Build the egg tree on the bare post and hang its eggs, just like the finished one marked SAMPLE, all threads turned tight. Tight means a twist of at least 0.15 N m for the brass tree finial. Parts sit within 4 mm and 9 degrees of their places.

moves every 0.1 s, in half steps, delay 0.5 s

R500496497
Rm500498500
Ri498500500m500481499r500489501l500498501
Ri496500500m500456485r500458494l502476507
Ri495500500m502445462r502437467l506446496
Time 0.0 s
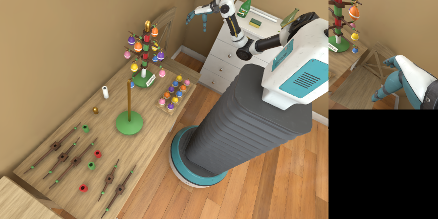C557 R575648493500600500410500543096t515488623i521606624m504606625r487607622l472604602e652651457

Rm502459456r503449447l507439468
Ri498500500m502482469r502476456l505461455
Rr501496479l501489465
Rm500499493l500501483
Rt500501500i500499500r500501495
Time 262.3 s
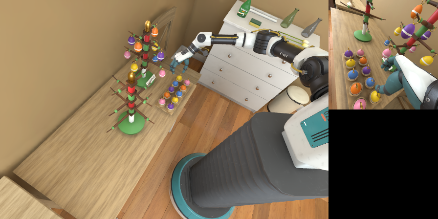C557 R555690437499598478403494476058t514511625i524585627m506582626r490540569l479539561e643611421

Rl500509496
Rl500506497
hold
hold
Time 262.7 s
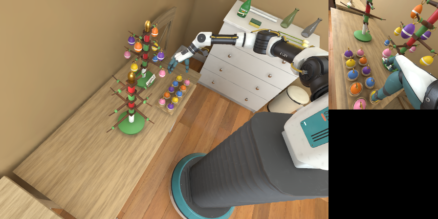C557 R555690437499598478403494476096t515488623i521605624m504606625r488601623l472595607e643611421

Rt500507502i500497501m500496500r500497500l500498501
Rt500518502i500488501m500488500r500488500l501491505
Rm500488500l501492504
Rt500512500i500489500m500488500r500489500l501494503
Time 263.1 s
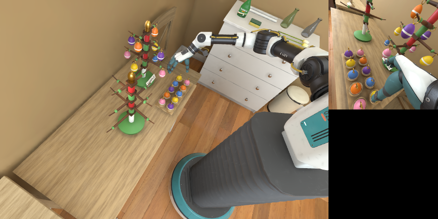C557 R555690437499598478403494476096t515487623i521605624m504606625r488607622l472604602e643611421

Rt499509500i500490500m500488500r500489500l500493503
Rt499510500i500489500m500488500r500489500l500492503
Rt500506500i500490500m500489500r500489500l500489502
Ri500497500m500495500r500495500l500494501
Rt500499500m500499500r500496500l500494500
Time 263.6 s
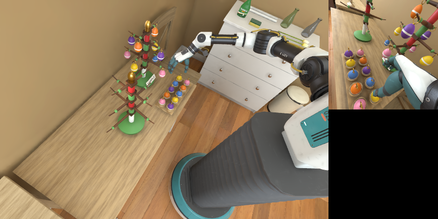C557 R555690437499598478403494476078t516502625i521594626m504596625r488597622l472597606e643611421

Rt500510498i500495499m500498499
Rt500501500i500499500m500499500
Rt501514498i500491499m500494499
Rt500497500i500501500m500500501
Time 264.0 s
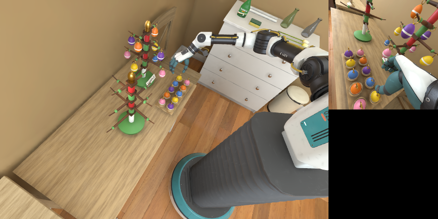C557 R555690437499598478403494476054t515513625i521582626m504582625r488584622l473587610e643611421

Ri500501500
hold
hold
hold
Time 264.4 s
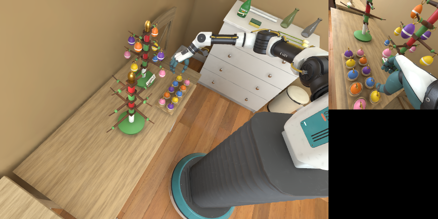C557 R555690437499598478403494476045t515518624i521578625m504578625r488580622l473581610e643611421

hold
hold
hold
R500506494
R502516493
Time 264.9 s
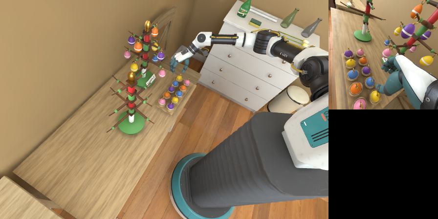C557 R555690437499598478403494476049t515515624i521579625m504579626r488580622l473581610e643611421

R499534490
R499548490
R501558486499498501500
R501558486
R501554486
R502546487
R503534489
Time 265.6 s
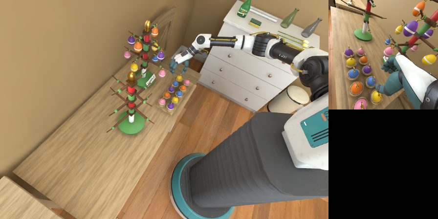C557 R555694436499598478403494476049t515515624i521579625m504579626r488580622l473581610e642615419

R503522492
R502508493
hold
hold
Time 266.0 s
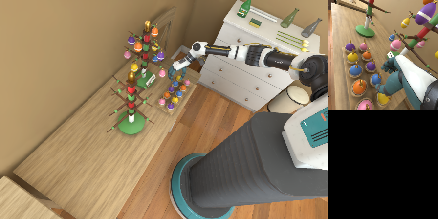C557 R555708434499597477403493475049t515515624i521579625m504579626r488580622l473581610e637628411

hold
hold
hold
R500496500
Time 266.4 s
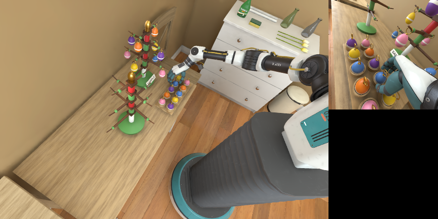C557 R555712432499597477403493475049t515515624i521579625m504579626r488580622l473581610e636630410

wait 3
Rt500505500i500495500m500494499r500495500l500497500
hold
Ri500495500m500494500r500495500l500497500
Rt500503500i500495500m500495500r500494500l500497500
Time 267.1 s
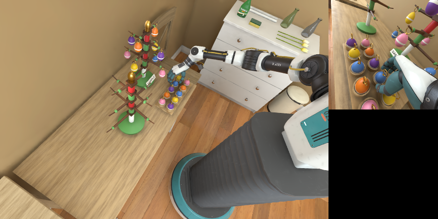C557 R555712433499597478403493475049t515515624i521579625m504579626r488580622l473581610e636630410

Rt500503500i500495500m500495500r500494500l500497500
Ri500495500m500495500r500494500l500497500
Rt500503500i500495500m500495500r500494500l500496500
Rt500503500i500495500m500495500r500494500
Rt500499500i500499500m500499500r500495500l500495500
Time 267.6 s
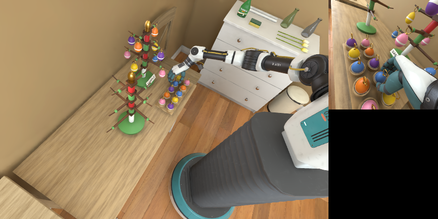C557 R555712433499597478403493475037t515520624i521573625m504572625r488574622l472578610e636630410

Rt500504499i500498499l500491500
Rt501509499i500496499m500499499
Rt501512498i500495499m500498499
Ri500494499m500497499
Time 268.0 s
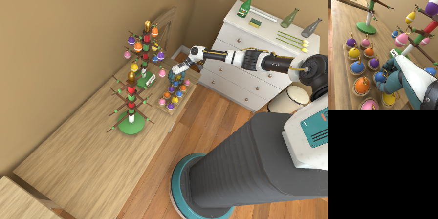C557 R555712433499597478403493475031t515522624i521568626m504567625r488567622l472574610e636630410

Rt500511498i500492498m500495499r500498500l500498500
hold
hold
R500490497t501511498
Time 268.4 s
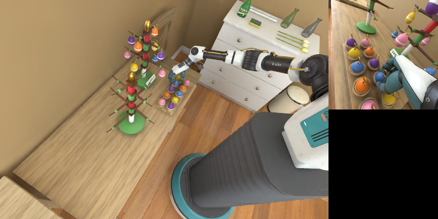C557 R555712433499597478403493475029t515523624i521568625m504567625r488563622l472565610e636630410

R501482499
R500462497
R500436494500502500500t500510498i499493499m500495499r500498500l500498500
R495422486500508500500t500504499i500497500
R492424473500516500500t500502500i500498500m500498500r500497500l500497500
R488444457500522500500t499498502i500500501m500497501r500495500l500494500
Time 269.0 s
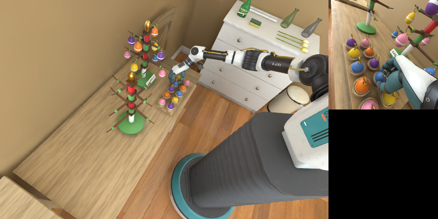C557 R555712433499597478403493475028t515524624i521567625m504566626r488561622l472563610e636630410

R489464451499524499500i500499501m500497501r500494500l501494500
R489484464497518500500t499500501i500498501m500496500r500494500l501494500
Rt500503501i500496501m500495500
Rt500504500i500496500m500495500
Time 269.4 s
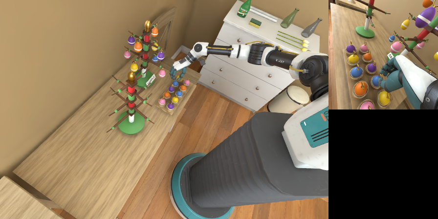C557 R555699431498598478403493478011t516534622i521559624m504561624r488559622l472561610e645618418

Rt500505500i500494500m500495500
Rt500505500i500494500m500496500
Rt500505500
Rt500505500
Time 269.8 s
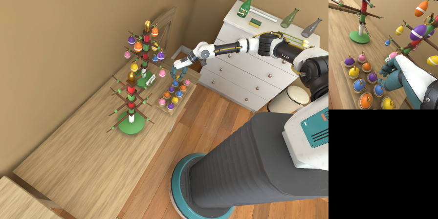C557 R553694424496597478401493491011t515533624i521559625m504558625r488553622l473555610e648612421

Rt500503499i500497499m500499499
Rt501507498i500495498m500498499
Rt501509497i499494498m500498499
Rt501504499i500497499m500499500
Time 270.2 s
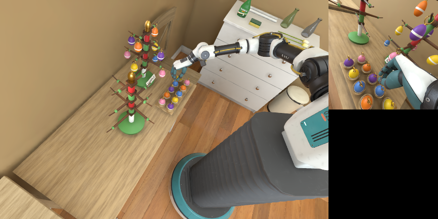C557 R552694424495597477401493492000t515538624i521553626m504552625r488552622l473553610e648613420

hold
Ri500497499
Rt501503499
R499496496
hold
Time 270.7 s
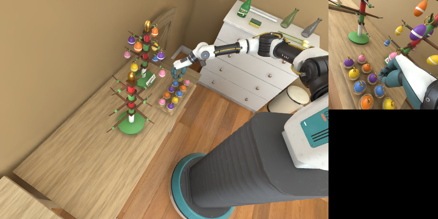C557 R552694424495597477401493492000t515542624i521551626m504550625r488551622l473553610e648613420

Rt500504499i500499500
hold
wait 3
Rt501503499i499497499
hold
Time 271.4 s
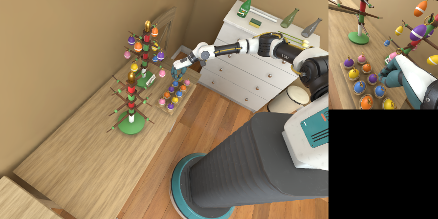C557 R552694424495597477401493492000t515540624i521551626m504549625r488551622l473553610e648613420

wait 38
R501502507501496499500t501501499i500500499m500503500r500502500l499502500
R504504520501490499500t500490501i500511502m500513502r499512501l498511501
R508508539501484501500t500478501i501523501m500524502r499524501l498520501
R508510549501478501500t500475500i500524500m500525500r500520500l500521500
R507510544501480501500i500517498r501511499
R505506527501486499500t500492499r501508499l501510499
R505502512501492499500l501506499
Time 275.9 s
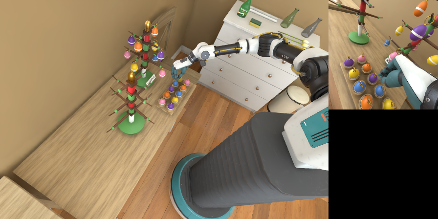C557 R552694425496597478401493491000t515541624i521551626m504550625r488552622l473553610e648613420

Ri500502500
R501496499i500501500
hold
hold
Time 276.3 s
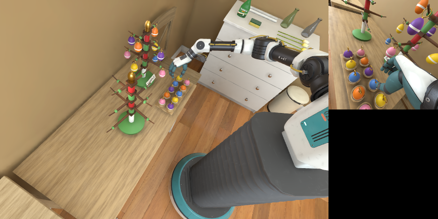C557 R554697434498597478403493479043t515517625i521575626m504576626r487574622l471575610e643618418

hold
hold
hold
R500496497500498500500
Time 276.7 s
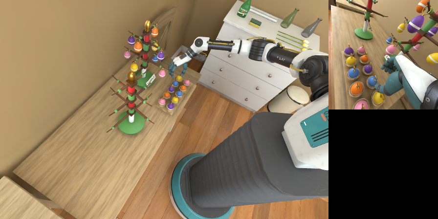C557 R554697435499598478403493475049t515515624i521579625m504578625r488579622l472581609e641619417

R500496497500494500500
R499496499500488500500
R499498499500484500500
R497498497500486500500
R499496496500490500500
hold
R502496496500498500500
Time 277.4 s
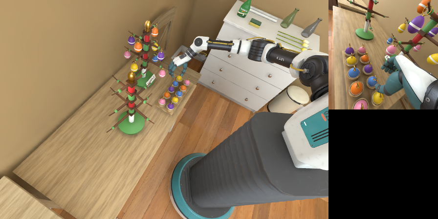C557 R554697436499598478404493472049t515515624i521579625m504578625r488579622l472581609e640620417

hold
hold
hold
hold
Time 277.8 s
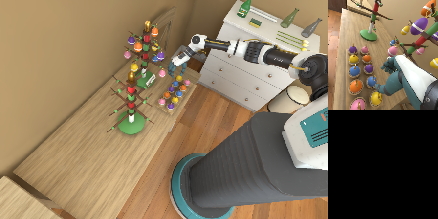C557 R554697436501597478407493464049t515515624i521579625m504578625r488579622l472581609e636622415

hold
R502506496
R503516495
R505532493
R505544490503500500500
R506552486
R506546486
R503534489
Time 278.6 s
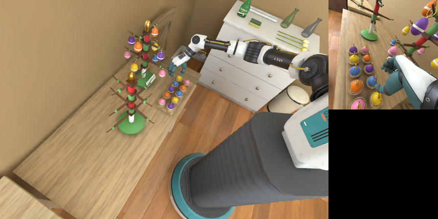C557 R554699435501597478407493464049t515515624i521579625m504578625r488579622l472581609e635624414

R503520492
R502510493
hold
hold
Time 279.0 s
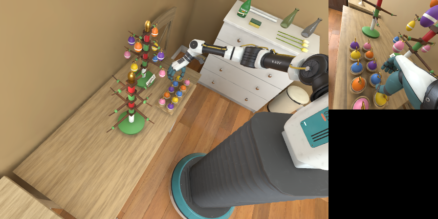C557 R555707434501598478407493464049t515515624i521579625m504578625r488579622l472581609e633628411

hold
hold
R503494497
R504494499
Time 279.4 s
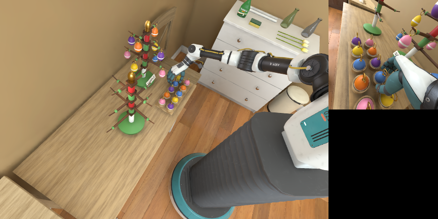C557 R555713433501598479407493464049t515515624i521579625m504578625r488579622l472581609e630631408

hold
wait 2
Rt500505500i500495500m500495500r500495500l500495500
hold
Rt500505500i500495500m500495500r500495500l500495500
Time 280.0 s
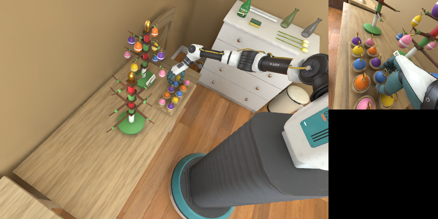C557 R555713433501598479407493464049t515515624i521579625m504578625r488579622l472581609e630631408

Rt500504500i500495500m500495500r500494500l500495500
Rt500504500i500495500m500495500r500494500l500495500
Rt500504500i500495500m500495500r500494500l500495500
Rt500504500i500495500m500495500r500494500l500495500
Rt500499500i500499500m500495500r500494500l500495500
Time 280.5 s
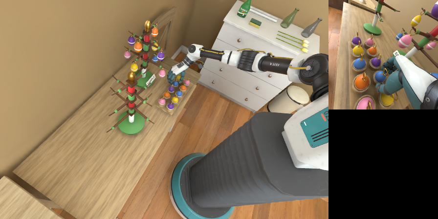C557 R555713433501598479407493464042t515518624i521575625m504575625r488576622l472578609e630631408

Rt500501500i500498500m500499500r500495500l500494500
Rt501506499i500496499
Rt501511498i500494499m500499499
Rt501510498
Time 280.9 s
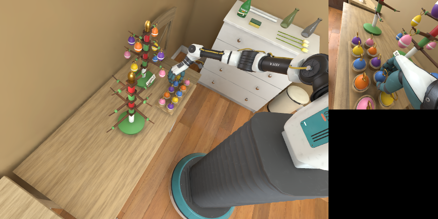C557 R555713433501598479407493464033t515522624i521570626m504569625r488569622l472572609e630631408

Ri499494499m500497499r500499500l501499500
Ri499493498
Rm501496499
Rt501509498
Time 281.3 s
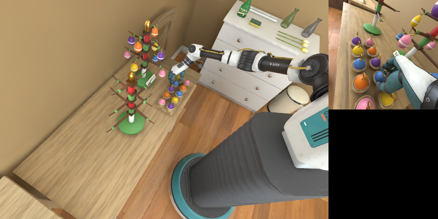C557 R555713433501598479407493464031t515522624i521569626m504567626r488563622l472565609e630631408

R500494497
R500486497m500497499
R500472497t501510498
R502448496500502500500
